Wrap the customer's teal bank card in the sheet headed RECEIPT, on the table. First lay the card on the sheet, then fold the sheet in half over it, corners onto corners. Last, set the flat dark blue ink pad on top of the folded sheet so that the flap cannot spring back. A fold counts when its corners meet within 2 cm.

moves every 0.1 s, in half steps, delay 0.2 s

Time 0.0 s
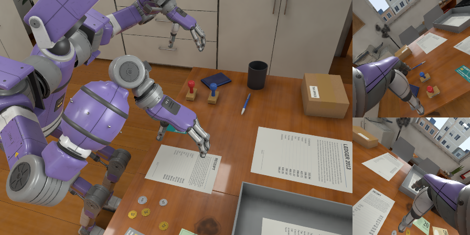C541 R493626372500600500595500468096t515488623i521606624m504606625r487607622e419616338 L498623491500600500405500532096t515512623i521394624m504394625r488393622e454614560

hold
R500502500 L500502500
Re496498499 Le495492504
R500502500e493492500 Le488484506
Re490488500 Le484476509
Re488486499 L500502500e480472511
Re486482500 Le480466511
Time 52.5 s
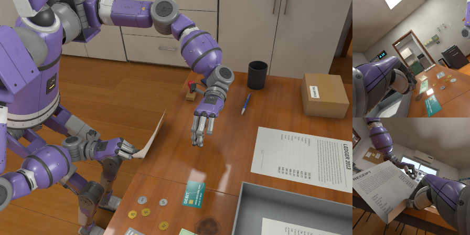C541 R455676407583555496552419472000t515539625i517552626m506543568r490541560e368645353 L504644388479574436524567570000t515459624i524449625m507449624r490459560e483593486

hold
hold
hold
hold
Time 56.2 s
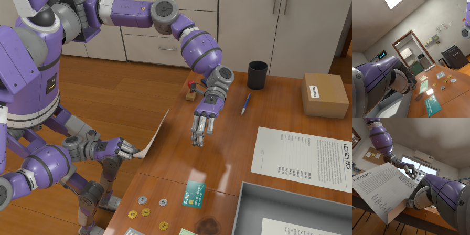C541 R455676407583555496552419472000t515539625i517552626m506543568r490541560e368645353 L504644388479574436524567570000t515459624i524449625m507449624r490459560e483593486

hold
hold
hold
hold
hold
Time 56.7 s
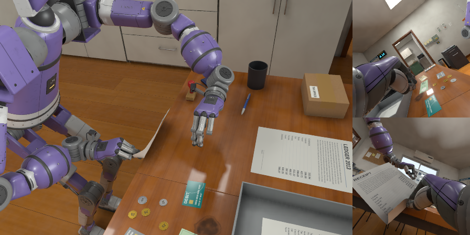C541 R455676407583555496552419472000t515539625i517552626m506543568r490541560e368645353 L504644388479574436524567570000t515459624i524449625m507449624r490459560e483593486

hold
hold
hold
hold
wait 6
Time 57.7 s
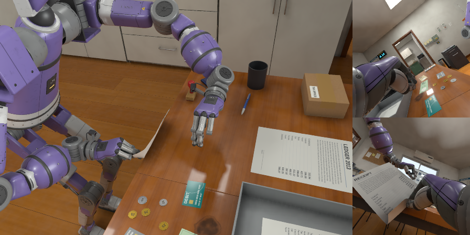C541 R455676407583555496552419472000t515539625i517552626m506543568r490541560e368645353 L504644388479574436524567570000t515459624i524449625m507449624r490459560e483593486

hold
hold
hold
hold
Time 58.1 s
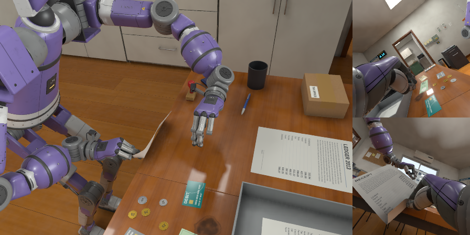C541 R455676407583555496552419472000t515539625i517552626m506543568r490541560e368645353 L504644388479574436524567570000t515459624i524449625m507449624r490459560e483593486

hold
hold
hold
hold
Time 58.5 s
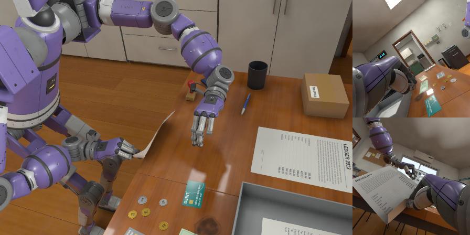C541 R455676407583555496552419472000t515539625i517552626m506543568r490541560e368645353 L504644388479574436524567570000t515459624i524449625m507449624r490459560e483593486

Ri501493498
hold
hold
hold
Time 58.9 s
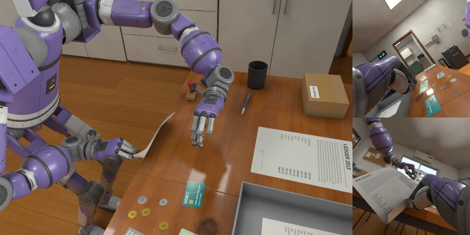C541 R455676407583555496552419472000t515539625i517552626m506543568r490541560e368645353 L504644388479574436524567570000t515459624i524449625m507449624r490459560e483593486

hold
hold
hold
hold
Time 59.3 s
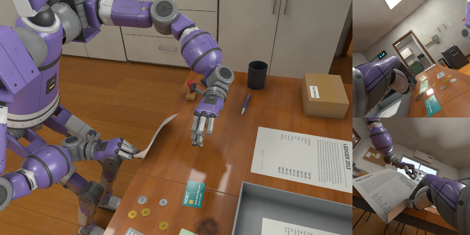C541 R455676407583555496552419472000t515539625i517552626m506543568r490541560e368645353 L504644388479574436524567570000t515459624i524449625m507449624r490459560e483593486

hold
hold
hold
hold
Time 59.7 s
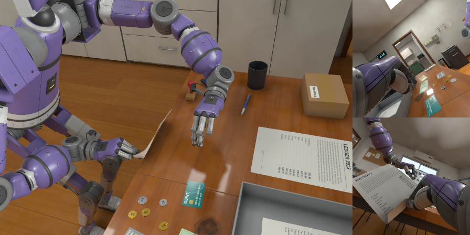C541 R455676407583555496552419472000t515539625i517552626m506543568r490541560e368645353 L504644388479574436524567570000t515459624i524449625m507449624r490459560e483593486

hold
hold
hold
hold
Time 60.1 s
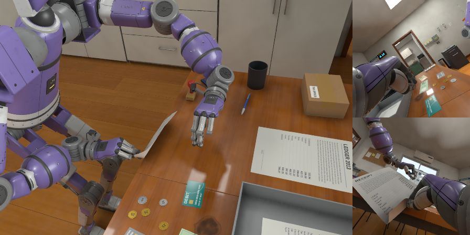C541 R455675407583555496552419472000t515539625i517552626m506543568r490541560e368645353 L504644388479574436524567570000t515459624i524449625m507449624r490459560e483593486

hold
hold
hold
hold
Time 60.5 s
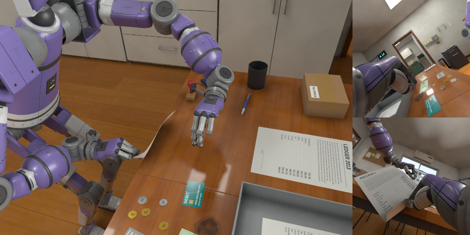C541 R455676407583555496552419472000t515539625i517552626m506543568r490541560e368645353 L504644388479574436524567570000t515459624i524449625m507449624r490459560e483593486

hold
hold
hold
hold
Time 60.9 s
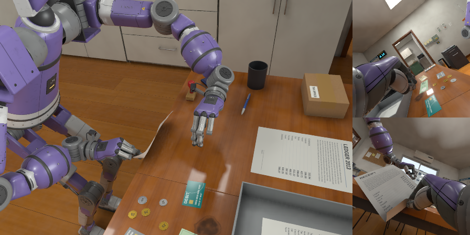C541 R455676407583555496552419472000t515539625i517552626m506543568r490541560e368645353 L504644388479574436524567570000t515459624i524449625m507449624r490459560e483593486

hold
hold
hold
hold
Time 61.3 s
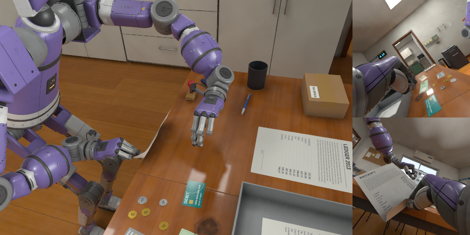C541 R455676407583555496552419472000t515539625i517551626m506543568r490541560e368645353 L504644388479574436524567570000t515459624i524449625m507449624r490459560e483593486

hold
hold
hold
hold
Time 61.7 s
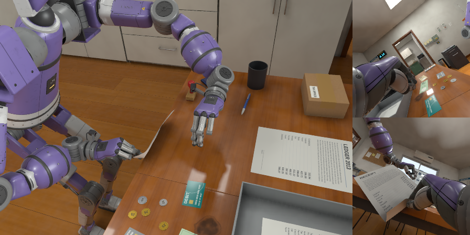C541 R455676407583555496552419472000t514539625i517551626m506543568r490541560e368645353 L504644388479574436524567570000t515459624i524449625m507449624r490459560e483593486

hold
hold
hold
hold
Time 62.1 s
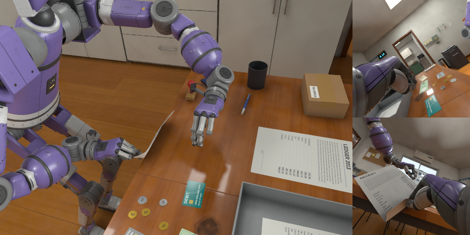C541 R455676407583555496552419472000t514539625i517551626m506543568r490541560e368645353 L504644388479574436524567570000t515459624i524449625m507449624r490459560e483593486

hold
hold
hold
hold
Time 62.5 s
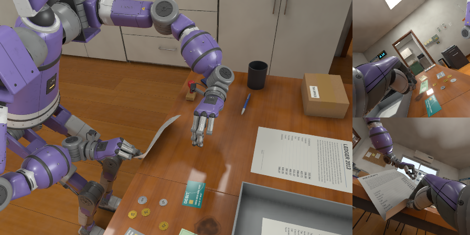C541 R455676407583555496552419472000t514539625i517551626m506543568r490541560e368645353 L504644388479574436524567570000t515459624i524449625m507449624r490459560e483593486

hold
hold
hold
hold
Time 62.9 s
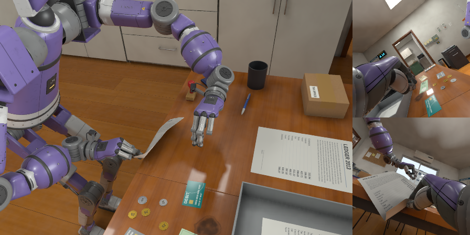C541 R455676407583555496552419472000t514539625i517551626m506543568r490541560e368645353 L504644388479574436524567570000t515459624i524449625m507449624r490459560e483593486

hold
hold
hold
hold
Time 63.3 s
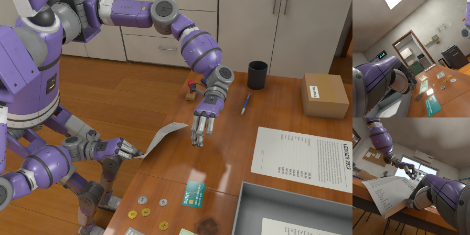C541 R455676407583555496552419472000t514539625i517551626m506543568r490541560e368645353 L504644388479574436524567570000t515459624i524449625m507449624r490459560e483593486

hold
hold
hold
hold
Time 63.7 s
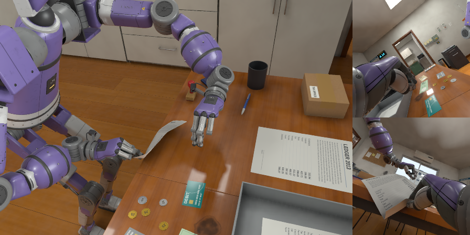C541 R455676407583555496552419472000t514539625i517551626m506543568r490541560e368645353 L504644388479574436524567570000t515459624i524449625m507449624r490459560e483593486

hold
hold
hold
hold
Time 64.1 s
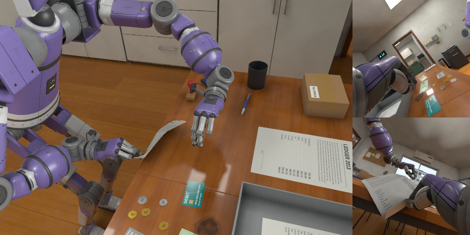C541 R455676407583555496552419472000t514539625i517551626m506543568r490541560e368645353 L504644388479574436524567570000t515459624i524449625m507449624r490459560e483593486

hold
hold
hold
hold
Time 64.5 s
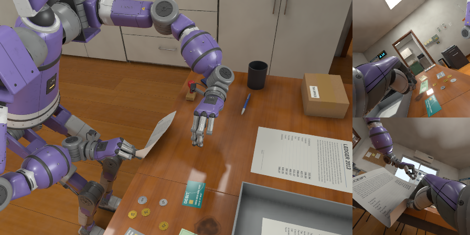C541 R455676407583555496552419472000t514539625i517552626m506543568r490541560e368645353 L504644388479574436524567570000t515459624i524449625m507449624r490459560e483593486

hold
hold
hold
hold
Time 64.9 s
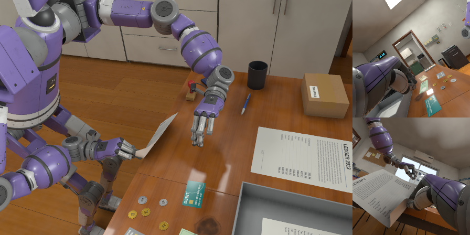C541 R455676407583555496552419472000t514539625i517552626m506543568r490541560e368645353 L504644388479574436524567570000t515459624i524449625m507449624r490459560e483593486

hold
hold
hold
hold
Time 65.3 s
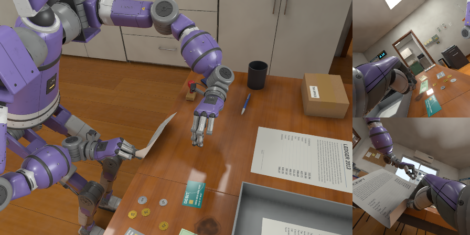C541 R455676407583555496552419472000t514539625i517551626m506543568r490541560e368645353 L504644388479574436524567570000t515459624i524449625m507449624r490459560e483593486

hold
hold
hold
hold
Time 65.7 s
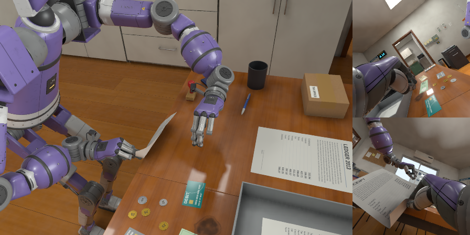C541 R455676407583555496552419472000t514539625i517551626m506543568r490541560e368645353 L504644388479574436524567570000t515459624i524449625m507449624r490459560e483593486

hold
hold
hold
hold
